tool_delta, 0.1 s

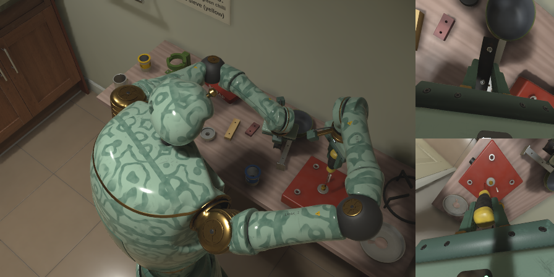R 318 1034 675, 1 100 0, -34 0 94, 28. L 202 1209 889, 12 92 36, 95 0 -32, 25. Base. Camera 1308, -3 81 59, 100 4 0

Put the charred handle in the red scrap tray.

R500500500500500500473 L535457512506499488475 B500500500
